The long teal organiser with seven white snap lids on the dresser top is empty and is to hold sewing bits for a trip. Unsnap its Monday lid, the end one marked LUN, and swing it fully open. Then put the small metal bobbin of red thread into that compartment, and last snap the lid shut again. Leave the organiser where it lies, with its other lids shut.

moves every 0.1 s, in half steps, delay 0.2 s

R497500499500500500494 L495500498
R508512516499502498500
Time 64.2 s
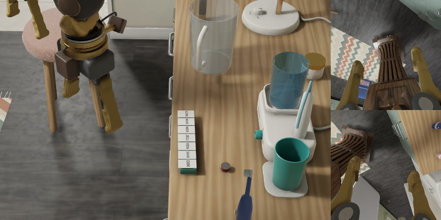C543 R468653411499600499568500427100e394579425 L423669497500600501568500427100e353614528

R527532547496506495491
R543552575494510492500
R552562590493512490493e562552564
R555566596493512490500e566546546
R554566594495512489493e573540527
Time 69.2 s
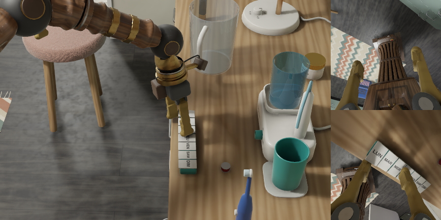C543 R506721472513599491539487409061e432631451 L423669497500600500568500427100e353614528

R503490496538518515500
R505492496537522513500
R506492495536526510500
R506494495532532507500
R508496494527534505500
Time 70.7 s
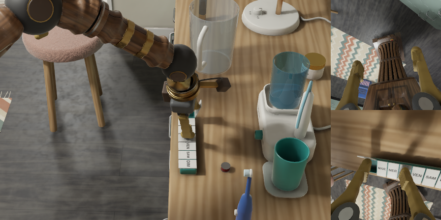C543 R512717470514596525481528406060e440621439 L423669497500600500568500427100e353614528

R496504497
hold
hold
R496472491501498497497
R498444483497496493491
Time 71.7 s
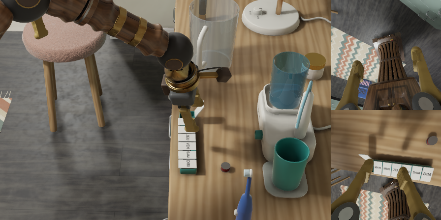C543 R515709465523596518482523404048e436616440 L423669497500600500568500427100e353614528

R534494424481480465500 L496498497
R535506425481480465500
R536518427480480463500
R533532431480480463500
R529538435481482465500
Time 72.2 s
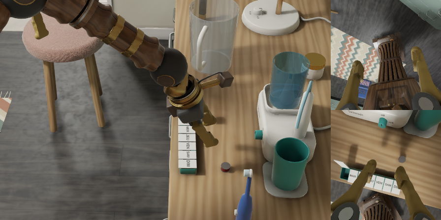C543 R523708451543590511501512401041e436612436 L423669497500600500568500427100e353614528

R519530451486488476500
hold
R502504486
hold
hold
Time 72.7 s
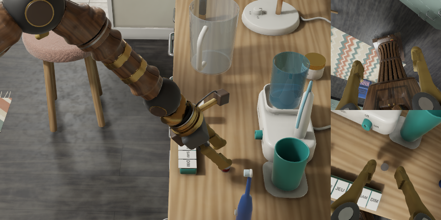C543 R528714442558581507512500401041e443612426 L423669497500600500568500427100e353614528

hold
hold
hold
R496500491
hold
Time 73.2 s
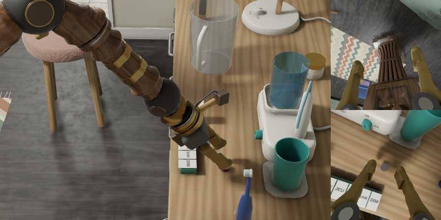C543 R528714442558581507512500401041e443612426 L423669497500600500568500427100e353614528

hold
R497498493
hold
hold
R507526492499500498500
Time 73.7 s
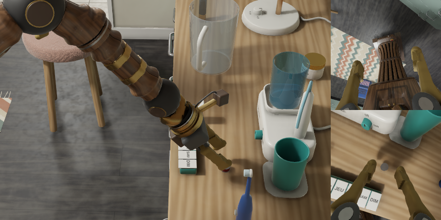C543 R528714442558581507512500401041e443612425 L423669497500600500568500427100e353614528

R516552492500502496495
R518560491
R512544492
R503520492
hold
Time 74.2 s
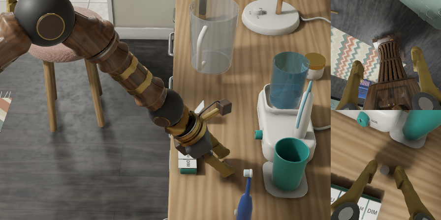C543 R531722442559580507512500401036e447617425 L423669497500600500568500427100e353614528

R496502491500500500500
R497500493500500500478
hold
hold
hold
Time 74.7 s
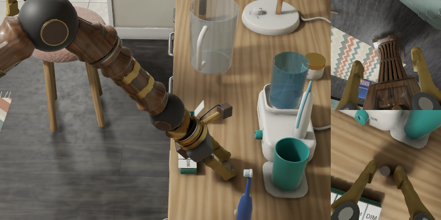C543 R531723442559580507512500401033e448620425 L423669497500600500568500427100e353614528

hold
hold
hold
hold
R494460501497504508490
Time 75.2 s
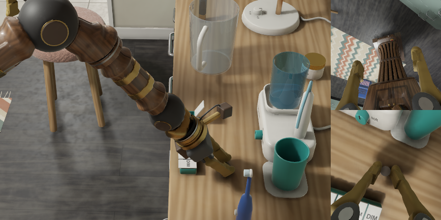C543 R531723442559580507512500401019e448620425 L423669497500600500568500427100e353614528

R486420513497506517500
R477396535495508522500
R465402552494510525500
R456434574492510526500
R447466594493510528500
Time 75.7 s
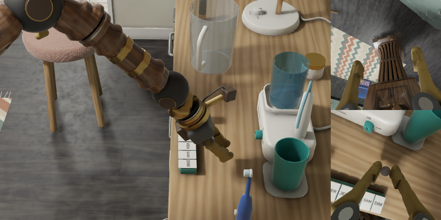C543 R529713445552585505509500400019e441616433 L423669497500600500568500427100e353614528

R440486611493510528500
R435496615495510527500
R436502613495510527500
R441512604495508527500
R451538579495508527500
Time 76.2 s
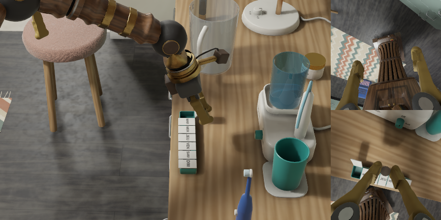C543 R519707466535594497503496400019e429622450 L423669497500600500568500427100e353614528

R463560553496508524500
R475556523
hold
hold
R491498495503500501500
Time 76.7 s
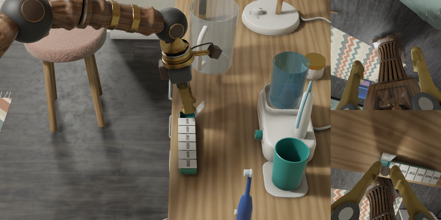C543 R512715480520598492498492400019e431636453 L423669497500600500568500427100e353614528

hold
hold
hold
R493506495
R494514496
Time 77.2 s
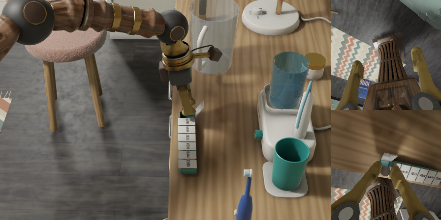C543 R511716480519598492498493400019e432637453 L423669497500600500568500427100e353614528

R496518495
R493514495
hold
R490502494
hold
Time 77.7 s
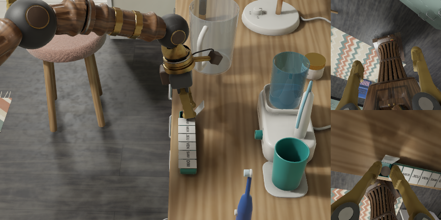C543 R512719480519598492498493400019e433639453 L423669497500600500568500427100e353614528

hold
hold
R492498493502500499510
hold
hold
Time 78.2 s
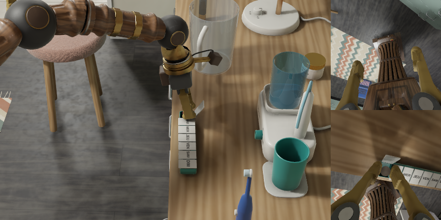C543 R512719480519598492498493400019e433639453 L423669497500600500568500427100e353614528

hold
hold
hold
hold
R491496495501500502496
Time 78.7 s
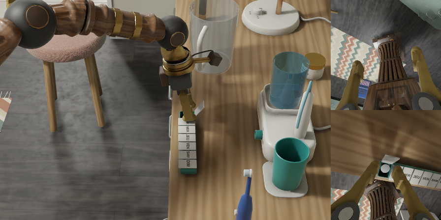C543 R512719480519598493498493400029e433639453 L423669497500600500568500427100e353614528

hold
hold
R492498493
hold
hold
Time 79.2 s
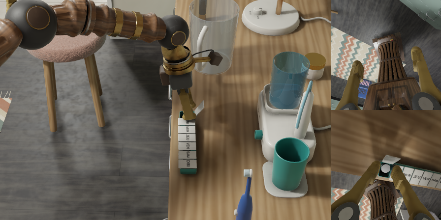C543 R512719480519598493498493400025e433639453 L423669497500600500568500427100e353614528

R494478483507508492535
R496458473515518484540e486482509
R500446462518526478540
R505448455520530477540
R517464448520532477535
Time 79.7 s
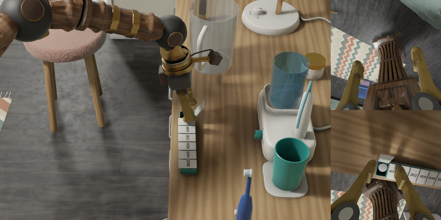C543 R512716478523597496492498400050e431635454 L423669497500600500568500427100e353614528

R525478441520532477522
R528488442516534479500
R527496449512534483500
R522508463506534490500
R515518475502532495500
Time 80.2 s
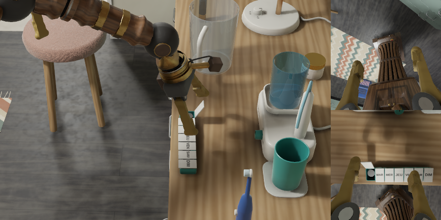C543 R517710468538593502471513405100e426625454 L423669497500600500568500427100e353614528

R508530485499524498500
R502536490496514502500
R497534495
R496526495500498500500
R491512500507486497500
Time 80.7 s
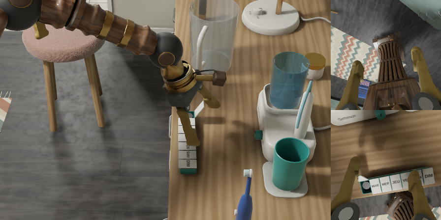C543 R520716465539592495455515412100e427630455 L423669497500600500568500427100e353614528

R484500503514472493500
R479498503517460494500
R476500505515456495500
R474504506506454499500
R474510506496454502500e529506477
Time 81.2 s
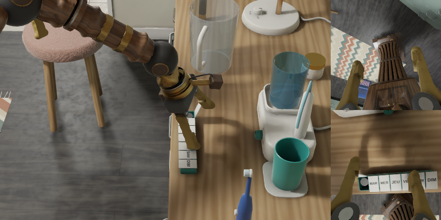C543 R518717465542591506469520407100e429626452 L423669497500600500568500427100e353614528

R473514504488454503500e518524496
R473516504481456502500
R477518502479464501500
R481520502478472500500
R487518500480482501500
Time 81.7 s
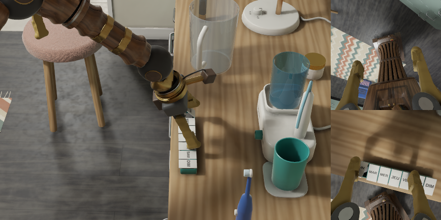C543 R514718467539591512500513401100e431619446 L423669497500600500568500427100e353614528

R488516499482488500500
hold
hold
hold
hold
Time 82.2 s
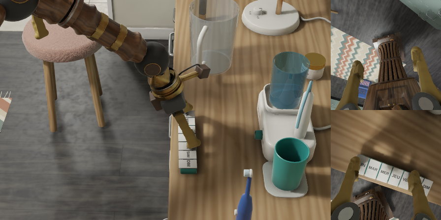C543 R512719468538592504511500401100e427623452 L423669497500600500568500427100e353614528

R494490496
R492466497
R479426497
R463388498
R450366497e452436497
R445368497e456434486
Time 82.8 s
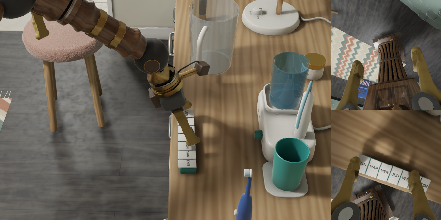C543 R511716468538593504511500401100e426620452 L423669497500600500568500427100e353614528

R461404497e476458487
R476446496e497490495
hold
hold
hold
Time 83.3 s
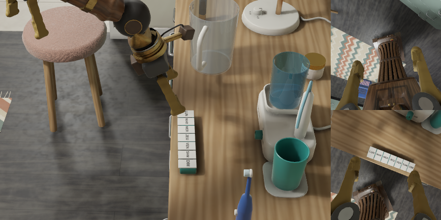C543 R503694468538592504511500401100e415604448 L423669497500600500568500427100e353614528

R496498497500500500500
hold
hold
R498498496
hold
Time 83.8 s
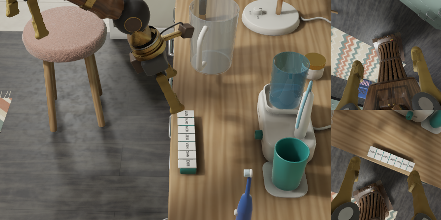C543 R503693468538592504511500401100e415603448 L423669497500600500568500427100e353614528

hold
hold
hold
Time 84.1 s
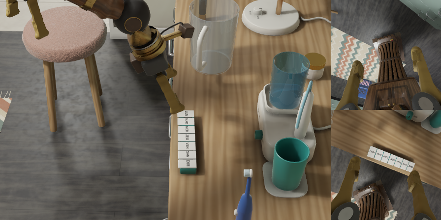C543 R503693468538592504511500401100e415604448 L423669497500600500568500427100e353614528

hold
R496498497
done
